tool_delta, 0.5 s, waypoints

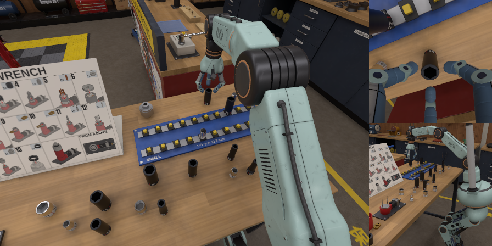R 107 481 626, -1 100 1, -84 -1 54, 46, tips 0 -30 147, 27 16 147, -27 15 147. Base. Camera 565, 0 75 66, 100 0 0

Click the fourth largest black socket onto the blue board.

R500500524500500500466t500527490i469482485m531482484 B500500500
